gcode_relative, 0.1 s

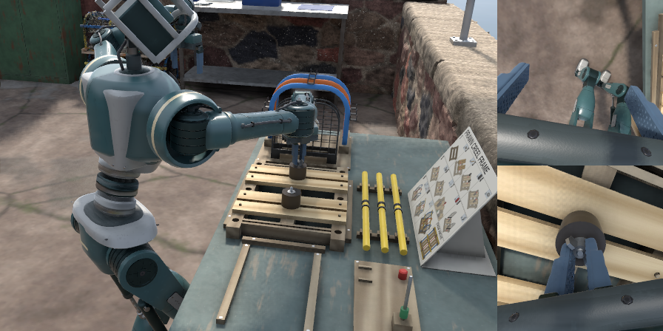R 570 -56 108, 0 0 -100, 96 -29 0, 14. L 400 363 359, 0 -1 -100, 26 -97 1, 110. Base. Camera -523 -1183 826, 56 71 -43, 79 -61 2

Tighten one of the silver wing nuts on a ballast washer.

T1 G91 G1 X0.0 Y0.0 Z0.0 A0.0 B0.0 C-5.1 S0.0
